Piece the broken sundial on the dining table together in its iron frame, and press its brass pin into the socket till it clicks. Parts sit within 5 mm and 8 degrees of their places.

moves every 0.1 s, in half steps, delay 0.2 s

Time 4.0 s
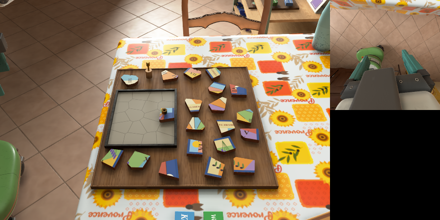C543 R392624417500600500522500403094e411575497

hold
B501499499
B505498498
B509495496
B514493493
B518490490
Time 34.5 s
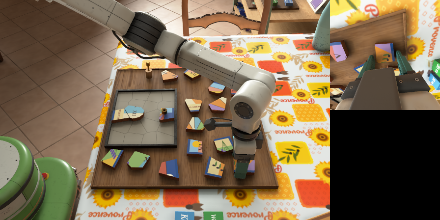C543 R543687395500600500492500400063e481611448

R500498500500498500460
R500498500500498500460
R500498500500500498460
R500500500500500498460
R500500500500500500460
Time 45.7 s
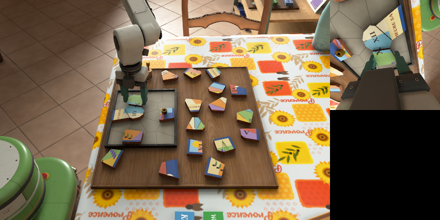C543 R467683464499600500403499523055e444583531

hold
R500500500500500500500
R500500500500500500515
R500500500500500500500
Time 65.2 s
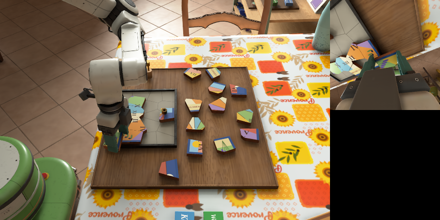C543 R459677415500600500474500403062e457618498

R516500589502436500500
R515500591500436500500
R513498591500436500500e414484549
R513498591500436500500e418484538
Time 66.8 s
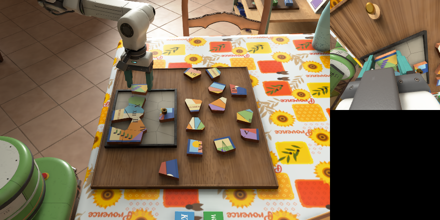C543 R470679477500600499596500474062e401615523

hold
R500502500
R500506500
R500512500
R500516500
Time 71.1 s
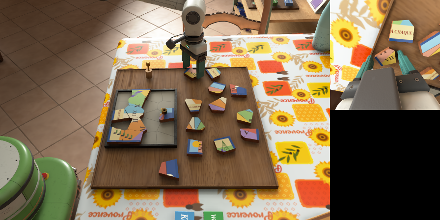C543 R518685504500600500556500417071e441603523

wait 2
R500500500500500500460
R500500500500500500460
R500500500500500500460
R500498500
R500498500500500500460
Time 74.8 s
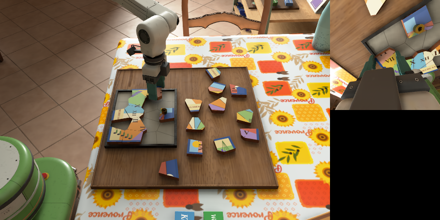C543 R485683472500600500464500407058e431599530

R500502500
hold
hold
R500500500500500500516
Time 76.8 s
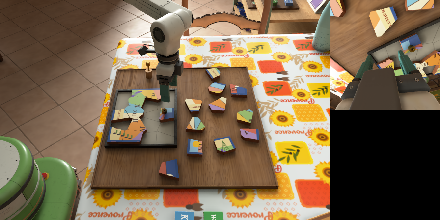C543 R499678466500600500472500404074e443600524

R550510476500492498500e538508467
R530512484
R514514493
R502512498498500500500
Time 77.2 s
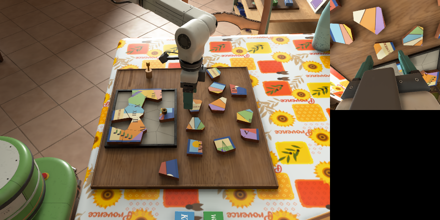C543 R514680458499600500480500402074e456602514

hold
hold
hold
R500508502
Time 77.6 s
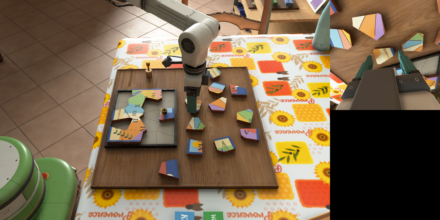C543 R515682457500600500481500402074e457603512

R500516502
R500516500
R500512500
R500506500
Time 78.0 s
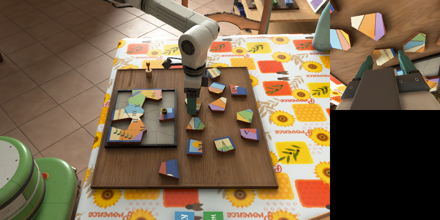C543 R515684457500600499481499402074e457604512

R500502500
hold
hold
R500498500500500500460
R500498500500500500460
R500500500500500500460
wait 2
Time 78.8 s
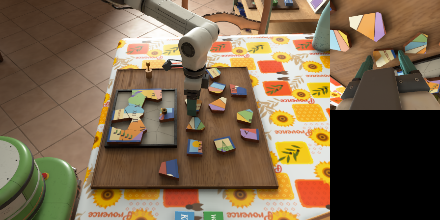C543 R515685457500600500481500402074e457605511

R500498500500500500460
R500498500500500500490
R500498500500500500490
R500490500500500500490
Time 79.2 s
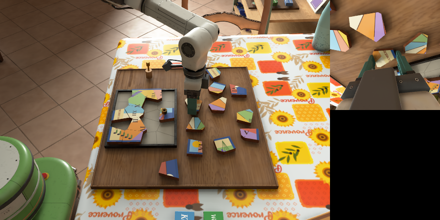C543 R515686457500600500481499402062e457605511

R500472500
R489460496500508500500
R468458489502524500500
R445466482502542500500e493472525
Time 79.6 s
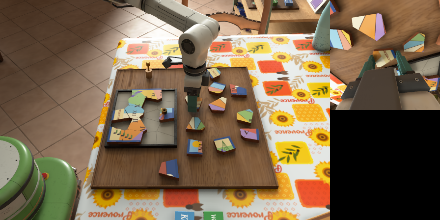C543 R516683457500600499481499402061e457604512

R429478477500556500500e488472526
R420488471500564500500e487480522
R416496470500568502500e490482518
R416498472500568502500e497480514
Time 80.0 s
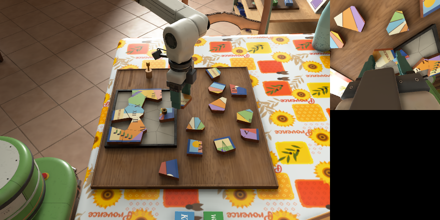C543 R505676454500600500454500411061e455599517

R418500470500568502500
R418500470500566500500
R416498470500566500500
R418498472500568500500
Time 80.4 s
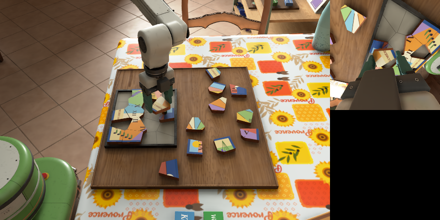C543 R485676447500600500413500450061e454595520

R418500472500568502500
R424502474500562502500
R432504475500554500500
R447508480500542500500
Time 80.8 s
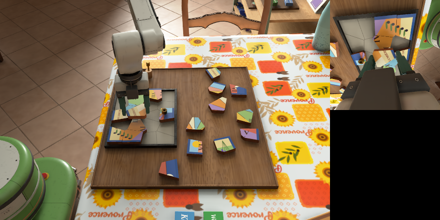C543 R468676441500600500400500497061e457591520

R462510486500530500500
R477512493500518500500
R489514496500508500500
R498512500
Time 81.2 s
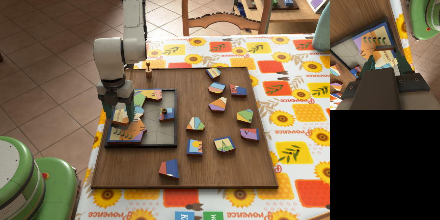C543 R457678437500600500403500526061e462591516

hold
R500500500
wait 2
R500502500
R500504500
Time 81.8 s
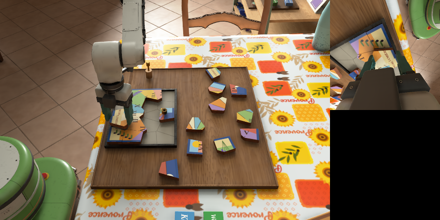C543 R457680437500600500404500528061e462592515

R500508500
R500512500
R500512500
R500510500
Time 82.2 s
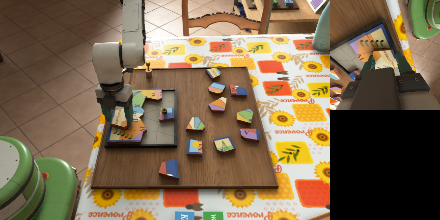C543 R457681437500600500404500528061e462593515

R500506500
hold
hold
R500500500500500500510
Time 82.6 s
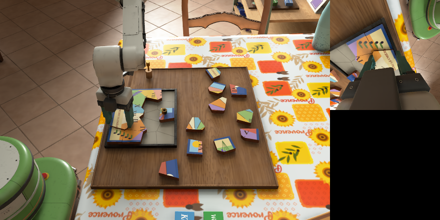C543 R457683437500600500404500528061e462594514

R500500500500500500506
hold
hold
hold
hold
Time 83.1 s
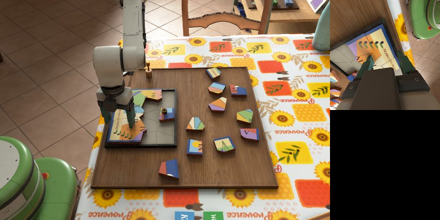C543 R457683437500600500404500528071e462594514

R505494495
R511482486500496500500
R525476471500492500500
R539480453500490500500
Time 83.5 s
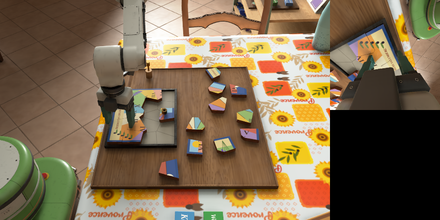C543 R457682436500600500404500527067e462594514

R555488436500488500500
R563492424500484500500
R569496417500482500500
R569498415500482500500e545520422
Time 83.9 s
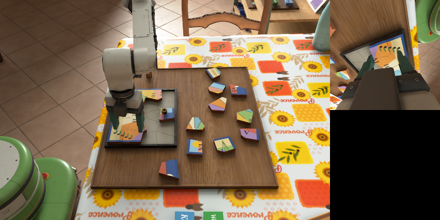C543 R467678425500600500402500519067e468597507

R569500417500482500500
R571500417500482500500
R566502422498484498500
R558502431498486498500
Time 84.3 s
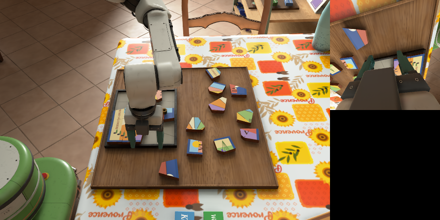C543 R481678407499600501400499506067e477602490

R546506446500488498500
R533510462500492500500
R519512477498494500500
R508514491
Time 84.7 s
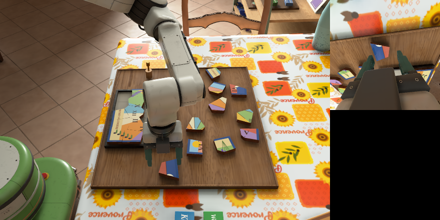C543 R493679393500600501400500496067e482604475

R502512498
hold
R500500500
hold
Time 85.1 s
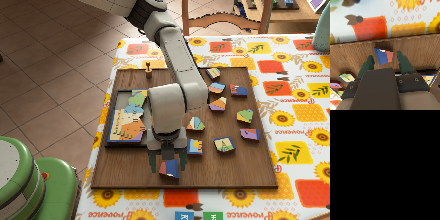C543 R494682391500600500400500494067e482606471

hold
R500510500
R500518502
R498520502
R500516500
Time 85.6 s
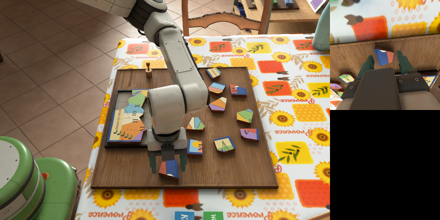C543 R494683391500600500400500494067e482606471

R500510500
hold
hold
hold
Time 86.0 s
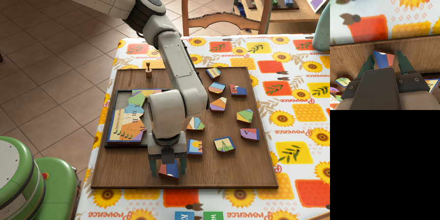C543 R494686392500600500400500494067e481608471

R500498498500502500460
R500498498500502500460
R500500500500500500460
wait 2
R500498500500500500460
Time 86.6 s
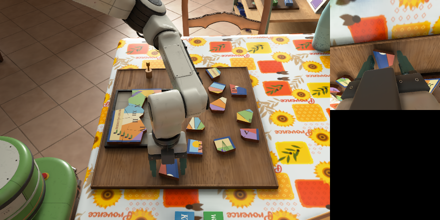C543 R494686391500600500400500495067e481608471

R500498500500500500490
R500498500500500500490
R500490500500500500490e508488500
R500474500e512482503
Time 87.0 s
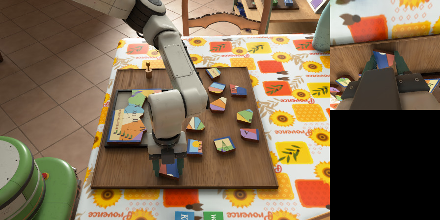C543 R494686391500600500400500494052e481608471

R497460514
R498456538500502500500
R496464565500504500500
R494478587500506500500
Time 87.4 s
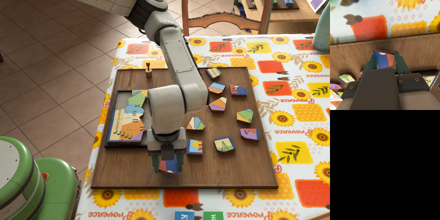C543 R494682392500600500400500495052e482605473

R492490603502506500500
R494498607502506500500e462474592
R495502599500506500500
R494504587500506500500
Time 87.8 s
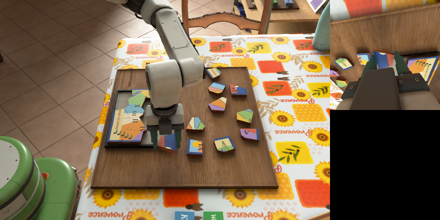C543 R493676410500600500400500498052e478601490

R496506569
R496510548502502500500
R498512528
R499514512
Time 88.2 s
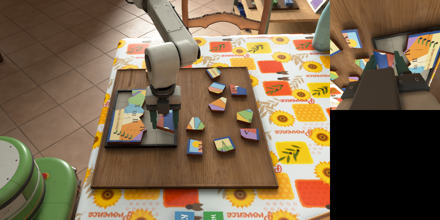C543 R492677428500600500400500502052e469597505

R502512502
R500506500
hold
hold
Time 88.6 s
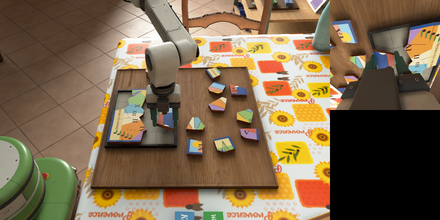C543 R492680432500600500400500503052e467597507

hold
R500502498
R500506498
R500512500
R500516500
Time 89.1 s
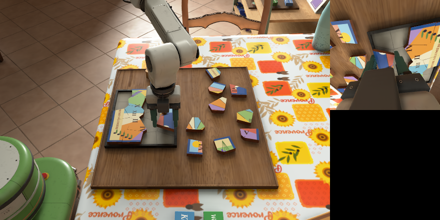C543 R492681432500600500400500502052e467597507

R500516500
R500514500500502500500
R500508500
hold
